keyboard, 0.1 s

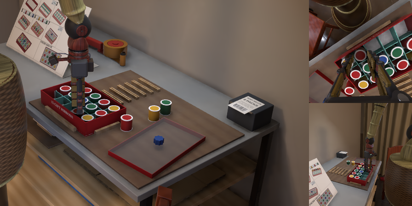R -199 832 1458, 0 100 0, -21 0 98, 44. Base. Camera 913, 3 49 87, 100 -7 0

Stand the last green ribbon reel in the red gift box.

> d16 r6 w5 z9
